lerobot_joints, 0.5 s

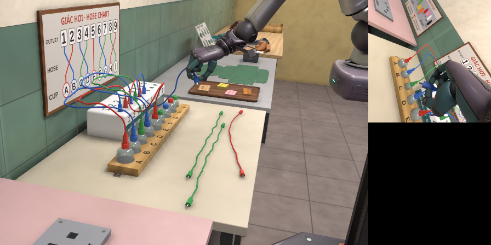R joints -20 38 -10 109 -42 -31 13, 603 177 251, 40 2 -92, 65 70 30, 2, tips 18 34 106, 18 57 107, 7 45 61, -10 43 55, -22 42 50. Torso joints 796. Base. Camera 368 1385 566, 19 -92 -35, -97 -23 6
{"j1.pos": -20.0, "j2.pos": 38.4, "j3.pos": -10.2, "j4.pos": 109.5, "j5.pos": -41.6, "j6.pos": -30.8, "j7.pos": 13.0, "grip.pos": 3, "thumb_x.pos": 18.2, "thumb_y.pos": 34.0, "thumb_z.pos": 106.3, "index_x.pos": 18.5, "index_y.pos": 57.4, "index_z.pos": 107.1, "middle_x.pos": 6.7, "middle_y.pos": 45.5, "middle_z.pos": 61.5, "ring_x.pos": -10.2, "ring_y.pos": 43.2, "ring_z.pos": 55.4, "little_x.pos": -22.1, "little_y.pos": 42.2, "little_z.pos": 50.1, "t1.pos": 795.7, "forward.pos": 0.0, "left.pos": 0.0, "turn_left.pos": 0.0}

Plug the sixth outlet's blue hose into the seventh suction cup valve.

{"j1.pos": -6.5, "j2.pos": 49.2, "j3.pos": -20.4, "j4.pos": 102.7, "j5.pos": -54.6, "j6.pos": -55.8, "j7.pos": -8.8, "grip.pos": 0, "thumb_x.pos": 20.1, "thumb_y.pos": 51.0, "thumb_z.pos": 96.2, "index_x.pos": 21.5, "index_y.pos": 41.2, "index_z.pos": 97.9, "middle_x.pos": 6.7, "middle_y.pos": 45.5, "middle_z.pos": 62.6, "ring_x.pos": -10.4, "ring_y.pos": 43.3, "ring_z.pos": 55.0, "little_x.pos": -21.4, "little_y.pos": 41.4, "little_z.pos": 50.7, "t1.pos": 795.1, "forward.pos": 0.0, "left.pos": 0.0, "turn_left.pos": 0.0}
